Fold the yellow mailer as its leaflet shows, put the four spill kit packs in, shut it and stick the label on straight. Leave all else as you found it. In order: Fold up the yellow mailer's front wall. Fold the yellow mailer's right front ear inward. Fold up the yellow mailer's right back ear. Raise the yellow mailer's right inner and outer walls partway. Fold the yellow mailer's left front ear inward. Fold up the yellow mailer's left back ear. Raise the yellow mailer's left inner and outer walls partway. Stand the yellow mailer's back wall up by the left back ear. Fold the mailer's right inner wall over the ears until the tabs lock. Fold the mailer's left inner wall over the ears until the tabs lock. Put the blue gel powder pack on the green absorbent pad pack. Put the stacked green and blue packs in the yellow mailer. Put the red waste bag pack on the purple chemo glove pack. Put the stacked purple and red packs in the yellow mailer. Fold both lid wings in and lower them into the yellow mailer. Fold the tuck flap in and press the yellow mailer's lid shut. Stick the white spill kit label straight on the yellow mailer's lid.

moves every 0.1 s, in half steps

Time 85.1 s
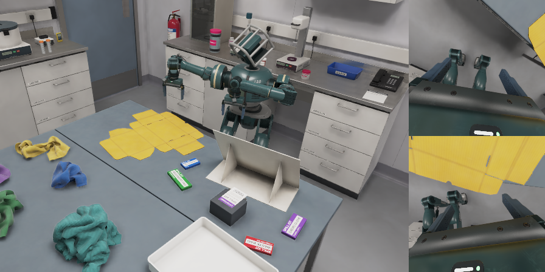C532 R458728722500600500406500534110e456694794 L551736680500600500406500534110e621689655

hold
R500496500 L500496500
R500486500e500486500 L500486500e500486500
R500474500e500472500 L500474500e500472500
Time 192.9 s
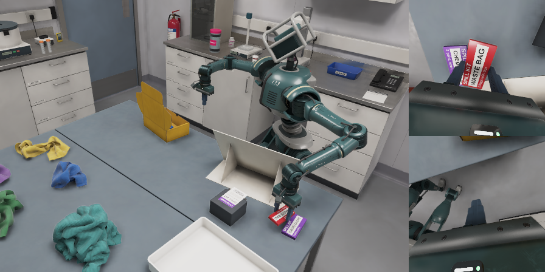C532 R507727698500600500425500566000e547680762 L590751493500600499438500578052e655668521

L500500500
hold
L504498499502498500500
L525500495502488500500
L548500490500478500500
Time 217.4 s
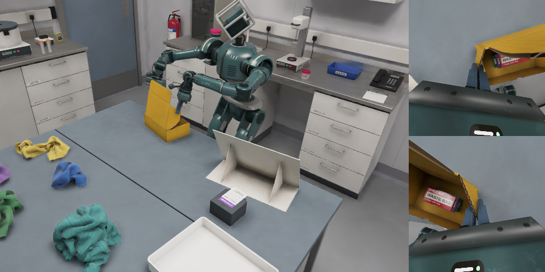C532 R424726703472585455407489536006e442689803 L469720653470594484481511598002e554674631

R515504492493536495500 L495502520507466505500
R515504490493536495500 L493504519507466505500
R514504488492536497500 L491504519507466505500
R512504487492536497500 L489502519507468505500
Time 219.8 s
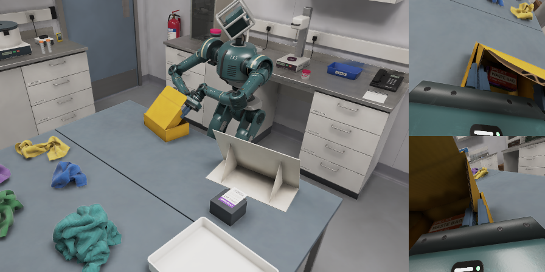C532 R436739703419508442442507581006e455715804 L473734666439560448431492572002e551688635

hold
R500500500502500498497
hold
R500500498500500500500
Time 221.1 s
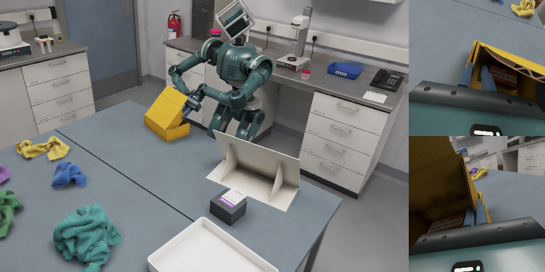C532 R435739703419509442443508582002e455716803 L473734667440561448431494572021e551688635

L546464531499514496535
L528456514496522487500e517458482
L510454499493526481500e517444480
L505454495493528481500e523446481
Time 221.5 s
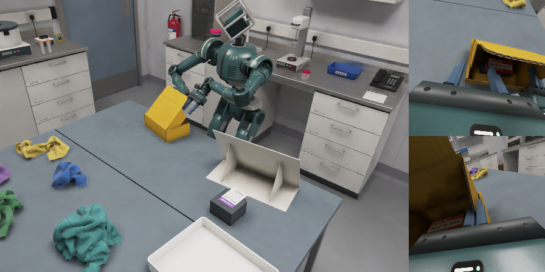C532 R435739703419509442442507581002e455715804 L481726671438564455441499581053e555681631

L506454497493530481500
L507452495493530481500
L506452497493528481500
L505452497493528481500
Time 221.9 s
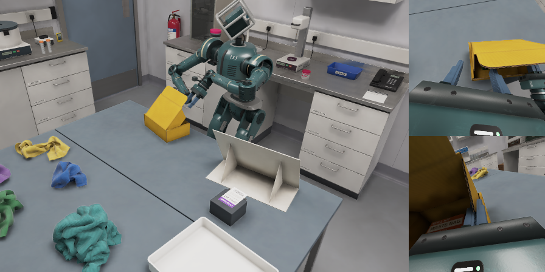C532 R435739703419509442442507581002e455715804 L482715670439572466464513592060e560670628

L505452495493528481500
L507452495493528481500
L506452497493530481500
L503452496493530481500e514456502
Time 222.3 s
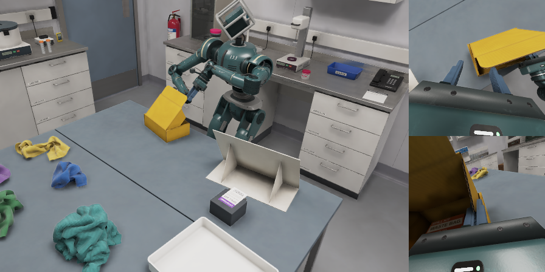C532 R435739703419509442442507581002e455715804 L484706669443578474484521596060e565661627

L494454499493528481500
L485458504493528481500
L475468509491530481500
L464480511491530481500
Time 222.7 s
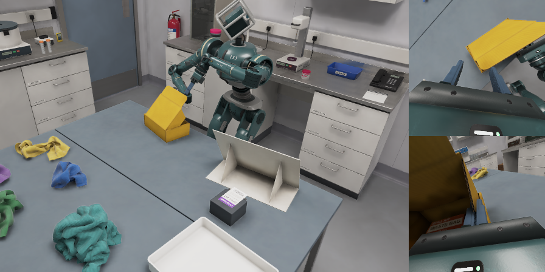C532 R435739703419509442442507581002e455715804 L481695670451585481512528595060e563654629

L456492514493528481500
L454500514493528481500
L456502514493530481500
L456504514493530481500
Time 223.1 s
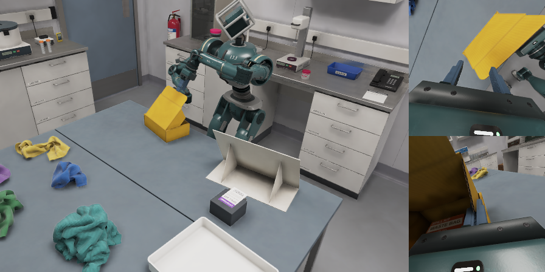C532 R435739703419509442442507581002e455715804 L472695673460590486534529589060e552652634

L456504514493528481500
L456506514493528481500
L454506514490528483500
L456508514490528483500
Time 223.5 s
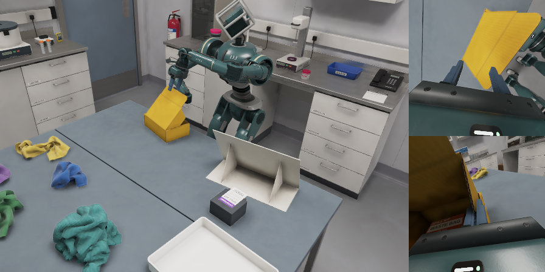C532 R435739703419509442442507581002e455715803 L461696676472595488559527576060e540651643

L462516511493530481500
L475530509493530481500
L485530504494522487500
L496514501497510494500
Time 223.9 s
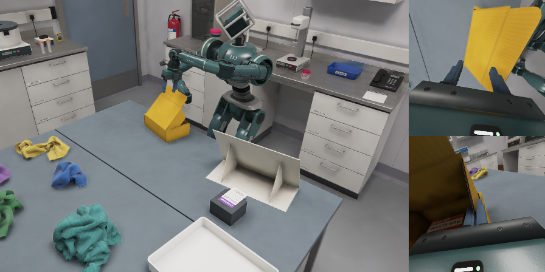C532 R435739703419509442442507581002e455715803 L455701678483598488577521561060e531654651

hold
hold
hold
L515514508497498504505e514496488
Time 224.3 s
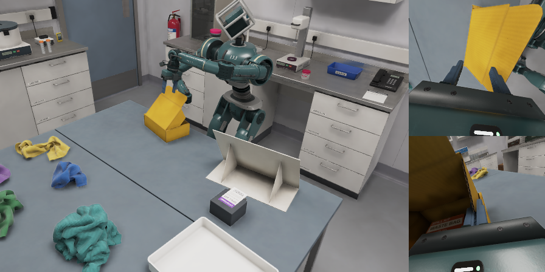C532 R435739703419509442442507581002e455715804 L455701678483598487577521560060e531654651

L532530516495498507506
L535534521
L528532520
L518534517
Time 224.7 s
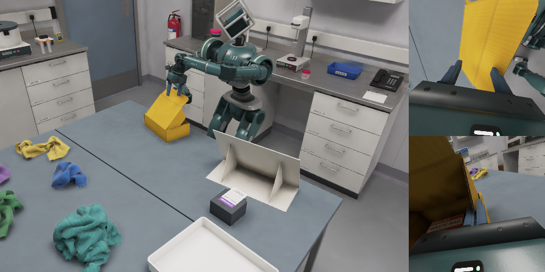C532 R436739703419508442442507581002e455715804 L462708682480597485576525560066e534655647

L515540512
L509544507
L502546502500500498504
L494544497500500500500
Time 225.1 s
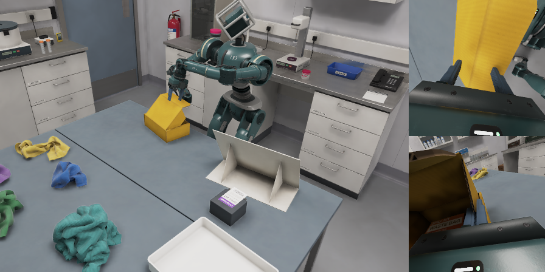C532 R436739703419508442442507581002e455716804 L463716683481597485576524560070e534659646

L489542492500500500494
L487538490
L485536490500500502481
L485532488e495508503
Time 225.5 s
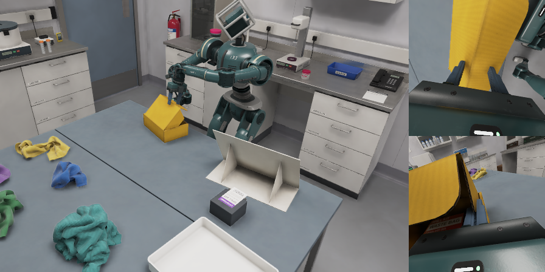C532 R434740703418508443444506582002e455716803 L462721683481597486577523560050e533662647

L482534481498498502489e495510503
L481532479
L487522490
L493514493
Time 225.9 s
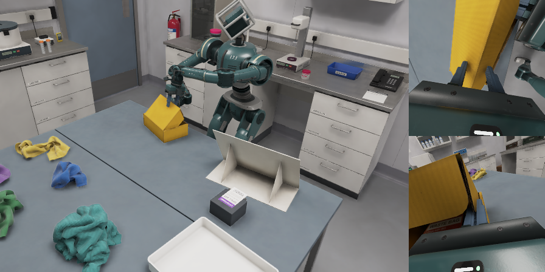C532 R435739703418508443444506582002e455716803 L459724681481597485576524560043e532663647

hold
hold
hold
R506498497498496498512 L498506498
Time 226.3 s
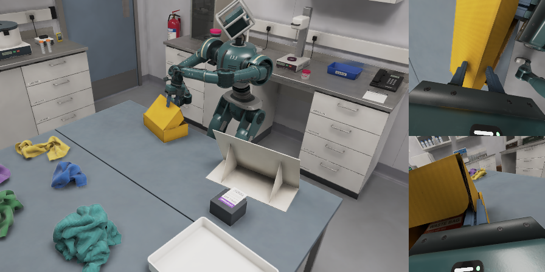C532 R435739703418508444444506583002e455716803 L459724680481597485576524560043e532663647

R512498502 L498504498
R535498521498496498500
R557498542 L498502498
R559496552e509500536
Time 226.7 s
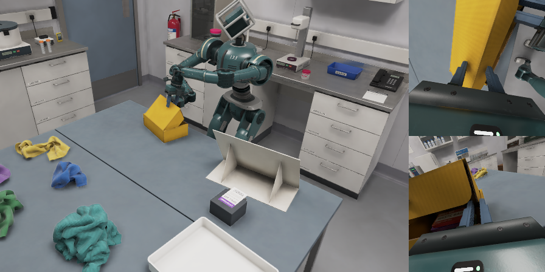C532 R443738709419509442442507581014e456716807 L459725680481597485576524560043e532663647

R543494554502498500516e505490539 L498504498500500502500
R509486554508494499500e495464554 L504514503493498509500
R479480552516490498500e487436567 L509526505485498518500
R464478544520486499500e485420569 L511534508483500522500
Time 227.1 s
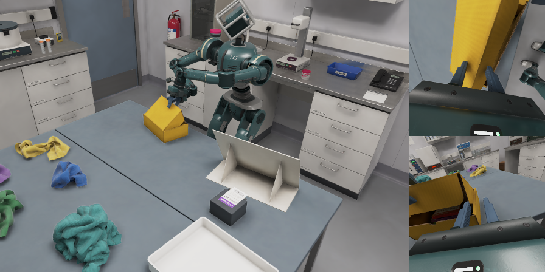C532 R444734720423514438438501578030e455708818 L460728682472594479573535558043e533664646

R459480535522482499500 L509534507483500522500
R456482530527482498500 L507536505483498524500
R454480528527482498500 L507536505483498524500
R454480524525482497500 L506536503485500522500
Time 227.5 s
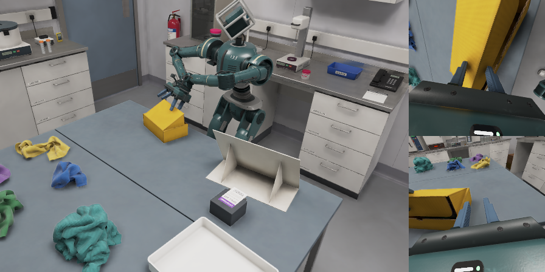C532 R434730727432527432427487567030e455690832 L463734683456584467565555552043e533666646

R457482522525482497500 L506534503485500520500
R472488512 L502522500490498513500
R489496505
R498500500500500500500 L498504498
L498504498500500500500
